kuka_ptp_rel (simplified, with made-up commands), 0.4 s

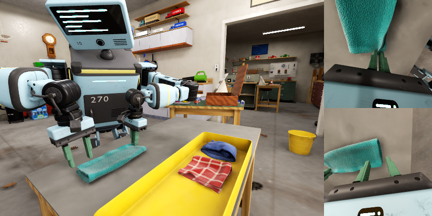R joints 125 40 -99 99 95 -78 36, 525 -172 66, -6 11 -99, 38 -92 -12, 45. L joints 110 24 -91 114 81 -88 19, 395 46 24, -9 -3 -100, -94 -31 10, 6. Torso joints 295. Base. Camera 1040 -161 302, -86 47 -18, 48 87 -2

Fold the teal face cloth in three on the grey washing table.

L: PTP_REL {A1 0.04, A2 0.13, A3 0.07, A4 -0.17, A5 0.07, A6 0.01, A7 -0.32}
L: GRIP(4.7)
